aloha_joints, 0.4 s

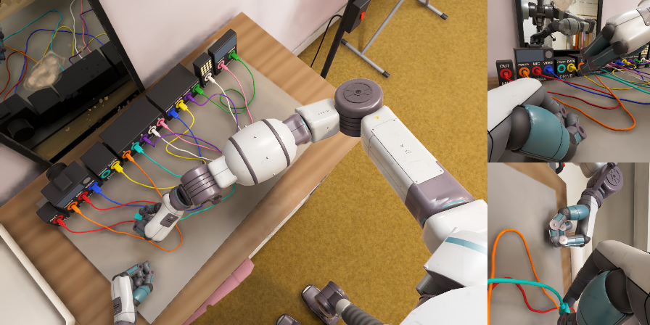R joints 89 29 -87 104 58 -27 -50, 693 179 95, 68 34 -65, -42 91 3, 3, tips 20 40 153, 24 71 155, 9 55 79. L joints 15 18 17 116 64 -66 -7, 586 272 7, 14 -60 -79, -96 11 -26, 0, tips 47 -78 126, 30 -53 81, 8 -50 80. Torso joints 479. Base. Camera 374 84 1095, 22 -22 -95, -70 -71 0
[0.260, 0.306, 0.298, 2.017, 1.114, -1.160, -0.126, 0.00, 0.047, -0.078, 0.126, 0.030, -0.053, 0.081, 0.008, -0.050, 0.080, 1.562, 0.506, -1.523, 1.820, 1.007, -0.475, -0.871, 0.03, 0.020, 0.040, 0.153, 0.024, 0.071, 0.155, 0.009, 0.055, 0.079, 0.479, 0.000, 0.000, 0.000]

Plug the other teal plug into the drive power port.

[0.260, 0.306, 0.299, 2.017, 1.115, -1.160, -0.126, 0.00, 0.046, -0.080, 0.126, 0.030, -0.053, 0.081, 0.008, -0.049, 0.080, 1.427, 0.394, -1.318, 1.669, 0.618, -0.655, -0.551, 0.00, 0.024, 0.064, 0.145, 0.028, 0.048, 0.146, 0.009, 0.055, 0.078, 0.479, 0.000, 0.000, 0.000]
